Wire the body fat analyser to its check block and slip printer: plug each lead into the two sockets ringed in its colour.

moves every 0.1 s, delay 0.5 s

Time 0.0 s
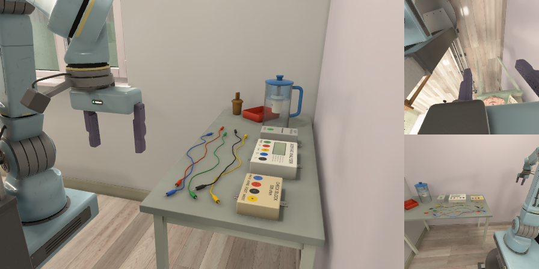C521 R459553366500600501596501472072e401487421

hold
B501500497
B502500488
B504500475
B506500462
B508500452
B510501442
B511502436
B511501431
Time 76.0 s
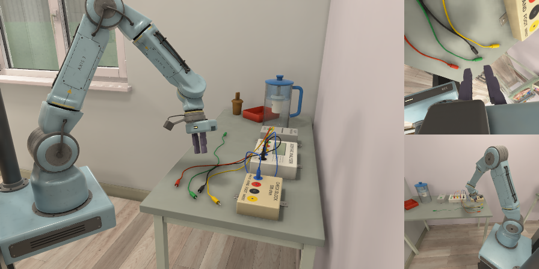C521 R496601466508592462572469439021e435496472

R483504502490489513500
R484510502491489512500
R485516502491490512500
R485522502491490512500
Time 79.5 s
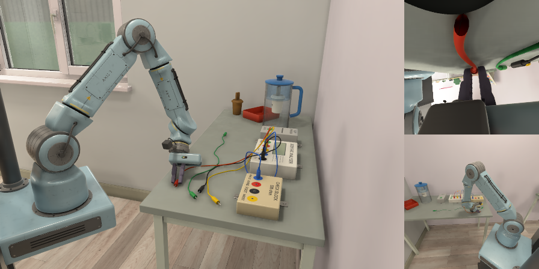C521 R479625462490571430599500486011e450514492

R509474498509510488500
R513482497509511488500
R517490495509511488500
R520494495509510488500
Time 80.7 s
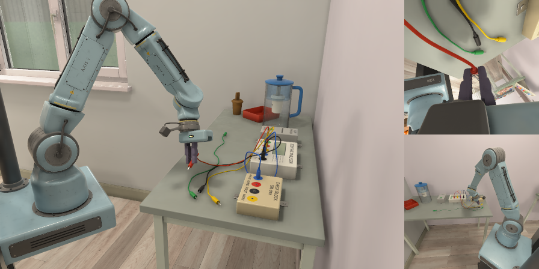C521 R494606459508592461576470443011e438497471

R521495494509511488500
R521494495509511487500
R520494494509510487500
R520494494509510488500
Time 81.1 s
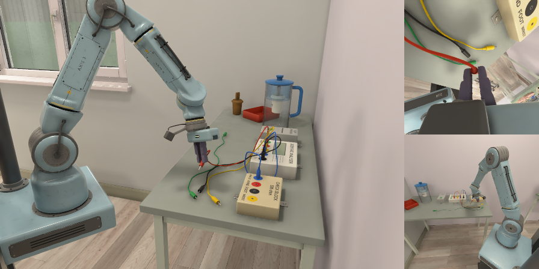C521 R502604457518594472562467429011e437496466

R520494494509510488500
R520494494509510488500
R520494494510511488500
R521494494510510487500
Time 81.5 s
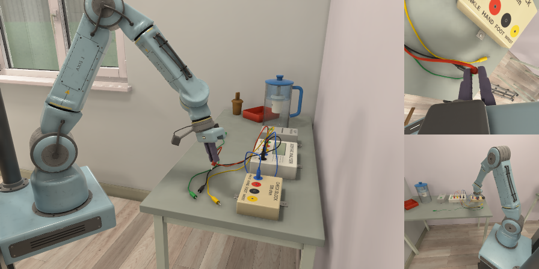C521 R512601455532593481542468415011e438495464

R520494494509510487500
R520497494509510488500
R520501494508510489500
R519509495508509489500
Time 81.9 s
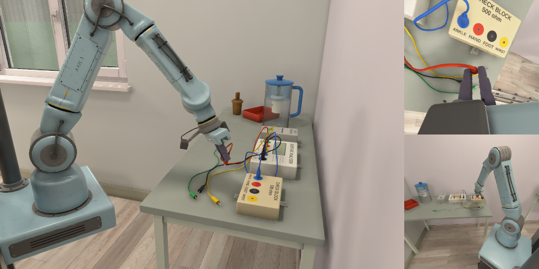C521 R521599452546588488522475406011e440496461

R518516497508508490500
R517520497507508491500
R514519499505506493500
R509515499503504495500
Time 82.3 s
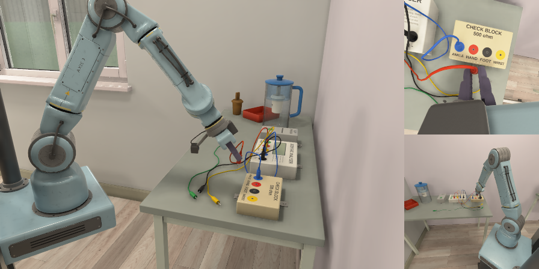C521 R530598449560580491503486401011e443497460

R505509499502502497500
R502504500
hold
hold
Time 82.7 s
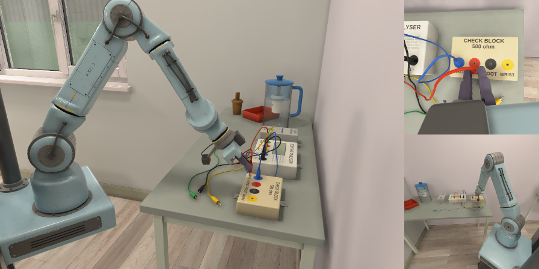C521 R537605448569572491491496400011e453503462

hold
hold
hold
hold
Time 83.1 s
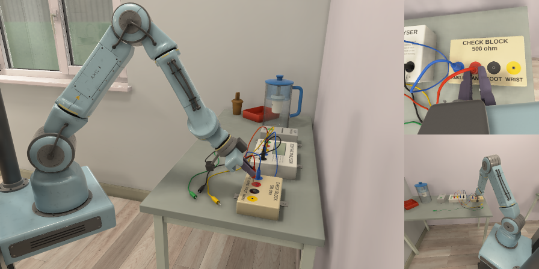C521 R539608448571570491489498401011e456505462

R503501500501501500500
R506502499
R506502499501500500500
R505502500
R503503500
R501504500
R499505499
R499506500
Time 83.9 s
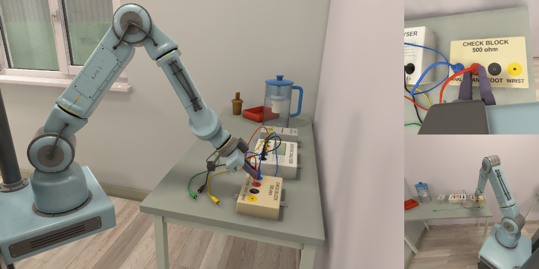C521 R540608448571570491488499401011e457506461

hold
hold
R500501500
hold
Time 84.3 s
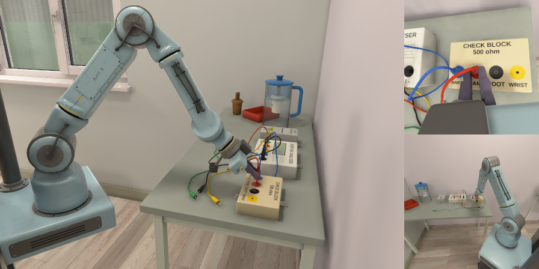C521 R541610448571570492488500401011e459507461

R500502500
R500506500
R500511500
R500514500
R500515500
R500517500
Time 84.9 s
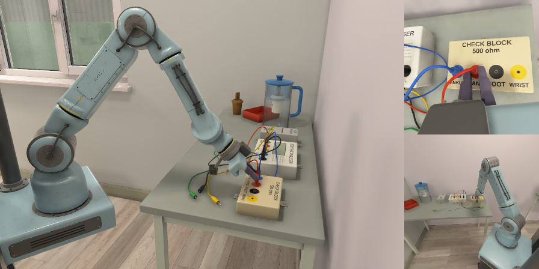C521 R541611448571570492488500401011e459508462

R500515500501500503500
hold
R500512500
R500508500
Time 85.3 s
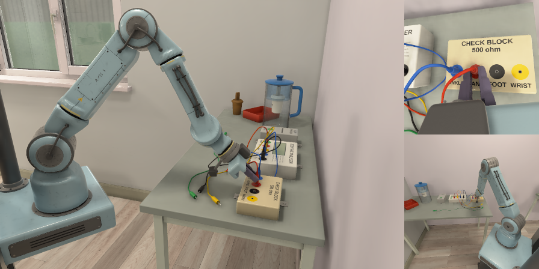C521 R541613448572569492489500401011e461509462

R500503500
R500500500
R500498500
hold
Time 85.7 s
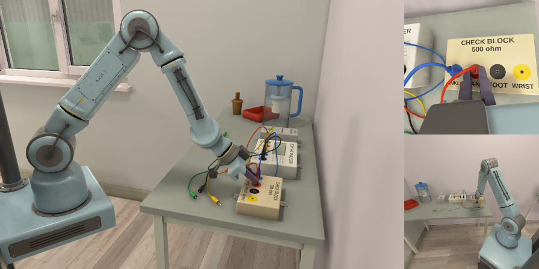C521 R541613448572569492489500401011e461510462

hold
R500499500500500500510
R500500500
hold
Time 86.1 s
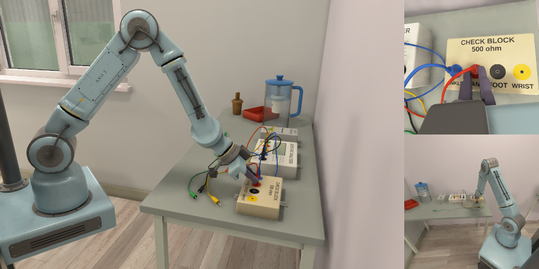C521 R541613448571570492489500401011e461509461

R500501501
hold
hold
hold
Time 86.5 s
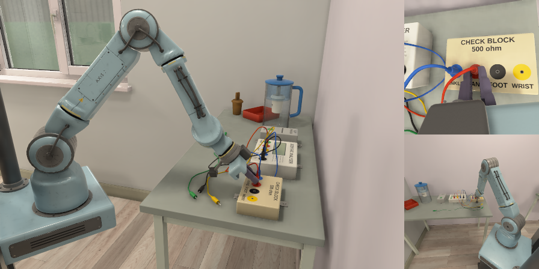C521 R541613448570571492489500401019e461509461

R495496501
R490491502499499501500
R482482503498498503500
R475476504497497505500
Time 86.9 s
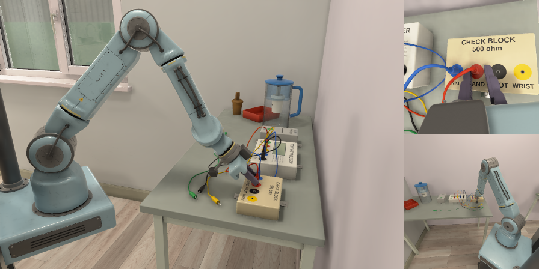C521 R541613448570571492489500401021e461509461

R469472504495495506500
R469475505494494508500
R475483505493493510500
R481491505493493511500
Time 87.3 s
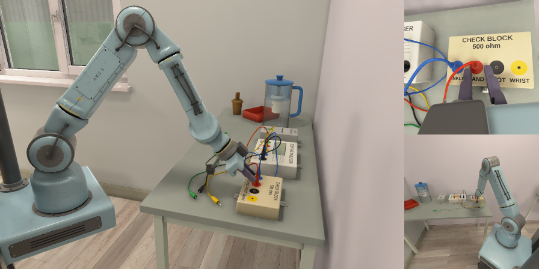C521 R537609449569572492490499401021e456505462

R486497505492492512500
R489501505491491513500
R490503505490490513500
R490503504491490513500
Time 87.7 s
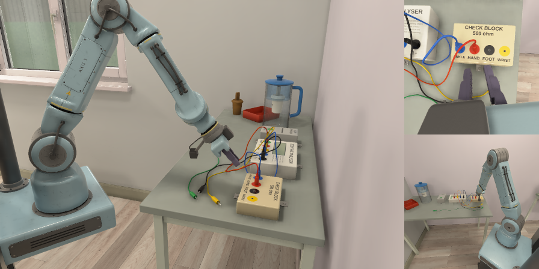C521 R524599451561579491500489401021e440496462

R490502504491491513500
R490503504491491513500
R490503505491491513500
R489503504490491513500
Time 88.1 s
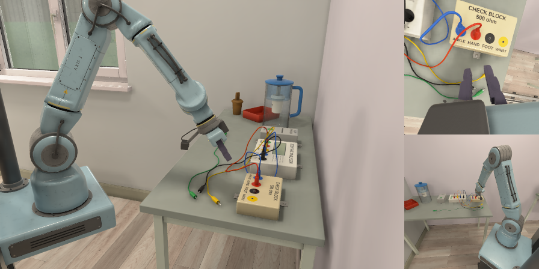C521 R519599453547588487516477404021e438495464

R490502504491491513500
R489502504491490513500
R490502504491490513500
R490502504491491513500
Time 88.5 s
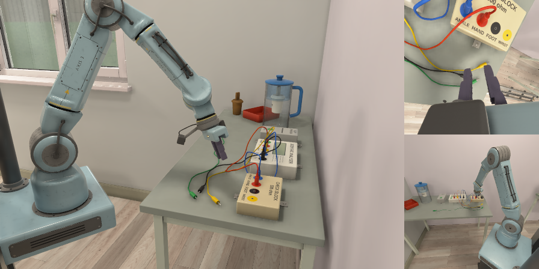C521 R514599455531593480535470411021e438496465

R490502503491491513500
R489502504491491513500
R490501505491491513500
R490502504490491513500
